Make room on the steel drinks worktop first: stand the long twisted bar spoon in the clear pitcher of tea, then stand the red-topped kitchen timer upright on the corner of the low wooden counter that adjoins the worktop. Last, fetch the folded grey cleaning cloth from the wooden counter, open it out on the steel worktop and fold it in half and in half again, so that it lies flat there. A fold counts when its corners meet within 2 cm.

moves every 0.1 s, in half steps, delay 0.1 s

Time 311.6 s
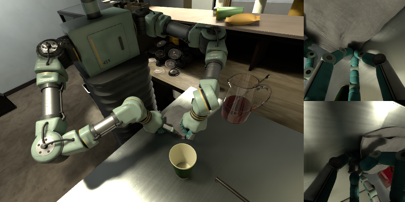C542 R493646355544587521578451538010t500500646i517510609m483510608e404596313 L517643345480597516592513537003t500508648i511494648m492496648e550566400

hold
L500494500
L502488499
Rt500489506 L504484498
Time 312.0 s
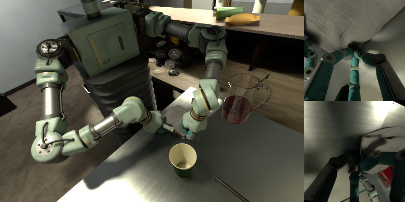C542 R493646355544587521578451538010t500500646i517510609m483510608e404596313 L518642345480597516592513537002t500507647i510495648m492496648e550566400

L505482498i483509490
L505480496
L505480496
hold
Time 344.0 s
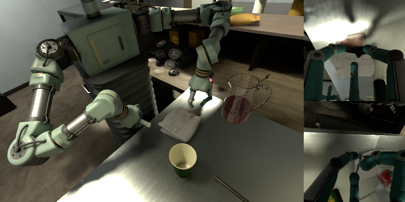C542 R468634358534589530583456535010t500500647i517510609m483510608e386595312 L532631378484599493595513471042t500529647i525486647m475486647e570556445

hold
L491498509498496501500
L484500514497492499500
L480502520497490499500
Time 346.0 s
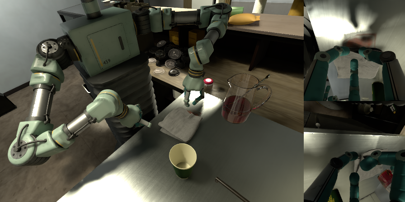C542 R469634358534589530583456535010t500500647i517510609m483510608e386595312 L527632380486599493598513483018t500517646i515491646m485491646e570559443

L501494453511502500500t500493497i490505495m509506495
L500494456509502500500t500485493i482510489m518511489
L500494456509502500500t500499500i498501500m502501500
L502496455509502500500t500505503i507496504m493496504
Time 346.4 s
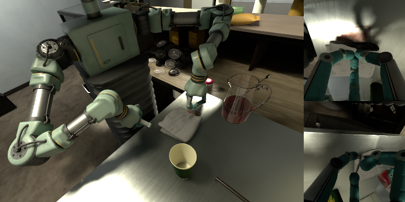C542 R469634358534589530583456535010t500500647i517510609m483510608e386595312 L527632373485599499597514483000t500509643i506497642m494497642e568558434

L502496455509502500500t500507504
L499502459509502500500
L498508466
L497516479504500500500
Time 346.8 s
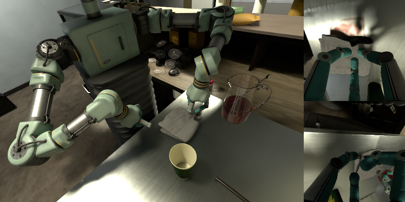C542 R469634358534589530583456535010t500500647i517510609m483510608e386595312 L527632366485599504597516483015t500516646i513492646m486493646e565558426

L498522490502500499500e491504475
Re501494497 L497524499e495510485
L496526502
L497522503
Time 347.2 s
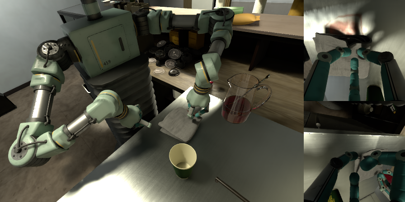C542 R468634358534589531583456535010t500500647i517510609m483510608e386595311 L527636364485599505597516483016t500516647i514492646m486492646e564559423

L497526503
L495528504
L495526504t500504500i504498500m496497500
L493518503t500513500i513493500m489493500
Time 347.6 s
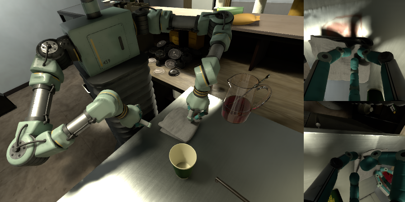C542 R468634358534589530583456535010t500500647i517510609m483510608e386594311 L527640365485599505597515483017t500516647i514492646m486492646e564562423

L493508503t500521500i519489500m483490500
L491500504t500522499i515491500
L491498504t500520499m489494500
L491498504t500515500
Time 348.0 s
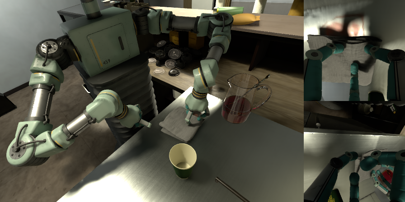C542 R468634358534589530583456535010t500500647i517510609m483510608e386594311 L526641365485599505597515483055t500536645i530482646m470483646e564562423

L490498502m498499500
L490498502t500497500i493504498m508504498
L490498502t500483498i480511493m521512493
L491498504t500472493i469518486m531518485
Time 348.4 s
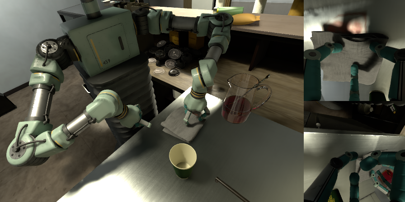C542 R468634358534589530583456535010t500500647i517510609m483510608e386594311 L524641365486599505597515483048t500538645i525485644m475486645e564562422

L489498505t500473491i472516485m528516484
L488496503t500484496i485509494m515508494
L488496503t500498502i499500503m502500503
L488496503t500504505i502497505m498496506
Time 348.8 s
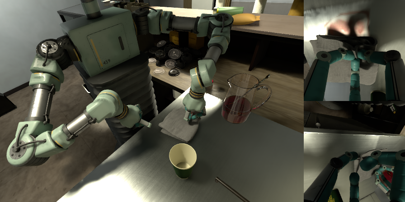C542 R469634358534589530583456535010t500500647i517510609m483510608e386594311 L523641365485599505597515483005t500516641i508497638m493498638e564563422

L489496505i502497505
Lt500500503i500499504m499498504
Lt500492499i492504498m508504498
Lt500481493i479512487m520512488
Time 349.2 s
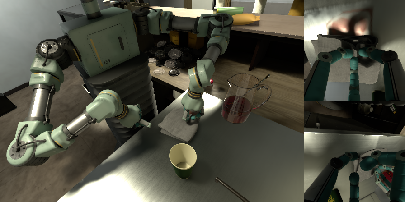C542 R468634358534589530583456535010t500500647i517510609m483510608e386594311 L522641366485599505597515483008t500517645i509495643m492495643e563563422

Lt500482492
L498498501t500490496i488506493m512507493
Lt500494498i492504496m508504497
L498492501t500498499i497501499m504502499
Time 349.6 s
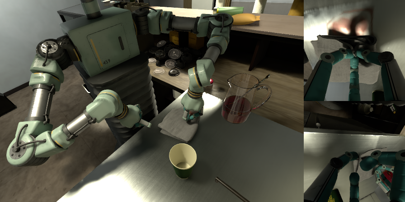C542 R468634358534589530583456535010t500500647i517510609m483510608e386594311 L522641366485599505597515483004t500513645i508496644m493496643e563563422

L499482503t500499500i498501500m502501500
L499472503t500500501i499500500m501501500
L500468504t500501500i500500501m500500501
L497466512t500501500
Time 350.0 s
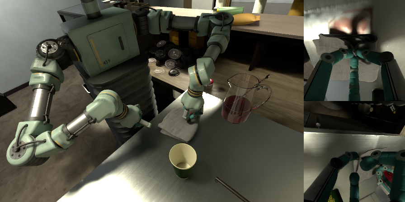C542 R468634358534589530583456535010t500500647i517510609m483510608e386594311 L522638366485599505597515483006t500515646i508495645m493496645e564561422

L497468528496500500500
L496474546493498499500i501499500m499500500
L497480561491498500500
L496486570489498500500t500500501
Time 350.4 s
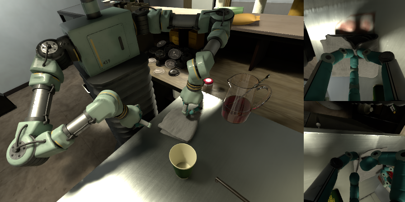C542 R468634358534589531583456535010t500500647i517510609m483510608e386594311 L521634371486599502597515483008t500515645i509495645m492495645e566559428

L496488574489498500500m499499501
L494490575488498499500t500507501i510494501m489493501
L494490575488498499500t500516500i517490501m481489501
L494490575488498499500t500519500i521488501m479488501
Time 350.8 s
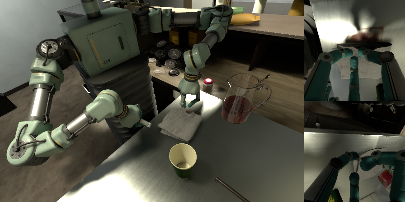C542 R469634358534589530583456535010t500500647i517510609m483510608e386594311 L521633382486599495598513483023t500522646i516491646m484491646e569559441

L494490575489498500500
L493492562491498500500
L495494542t500503500i503498500
R498498501
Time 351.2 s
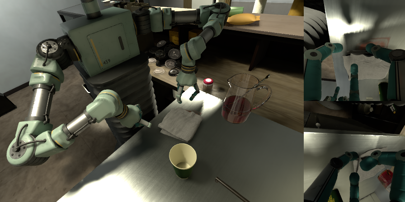C542 R469634358534589530583456535010t500500647i517510609m483510608e386594311 L520632392486599490598512483055t500535646i531482647m470482647e571560452

hold
hold
hold
L513498481497498503500e501494497
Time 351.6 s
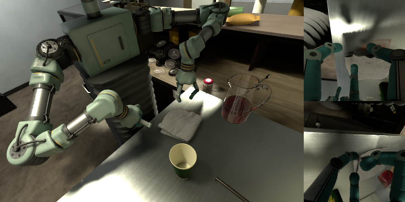C542 R469634358534589531583456535010t500500647i517510609m483510608e386594311 L520632393486599490598512483056t500536646i531482647m469482647e571560453

L530500460493496508500
L544502441489492509500
L549502434487492510500
L548502432487492510500
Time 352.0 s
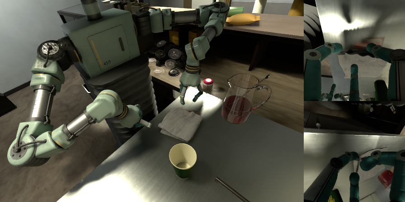C542 R468634358534589530583456535010t500500647i517510609m483510608e386595311 L526632385482597485598516486056t500536646i531482647m469482647e571560454

L549502434487492510500
L547502435487492510500
L546502437489492509500
L532500455492494506500
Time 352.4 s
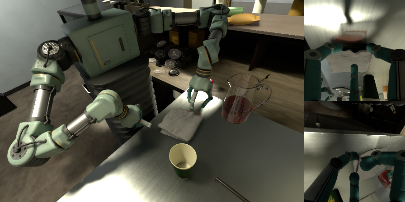C542 R469634358534589530583456535010t500500647i517510609m483510608e386595311 L534633375477595478597520488056t500536646i531482647m469482647e571562452

L517500475495496504500
hold
hold
hold
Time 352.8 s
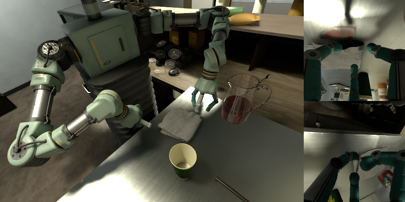C542 R469634358534589530583456535010t500500647i517510609m483510608e386595311 L536633371476594476597522490056t500536646i531482647m469482647e570563451

R520496504490492507500e547480497 L493498484506510489500i501500500m499500500e495484454
R541494508482482513500e593464491 L487502466512520479500
R561492510473474519500 L482502449519528469500
R566494510470470522500 L479508444522530466500
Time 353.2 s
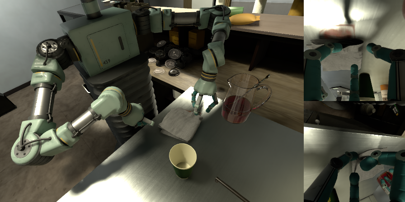C542 R473633359527593526582463544010t500500647i517510609m483510608e397591310 L535633367482597482597515483057t500536646i532482647m469482647e569560442

R568494511469470523500 L476506443521532464500
R567490512469470523500 L477504444521532464500
R566490514469470523500 L479508453519528469500
R561492514470470520500 L484514464515522476500
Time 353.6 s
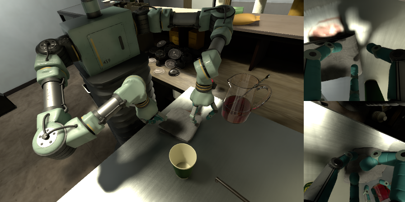C542 R484633360512598514577482561010t500500647i517510609m483510608e420581311 L532635359498600496595500467057t500536646i532482647m468482647e564555422

R556500512475476518500 L488522477510514484500
R548508509482482513500 L492526488505508491500
R536518508 L496530495
R527524507 L497530499
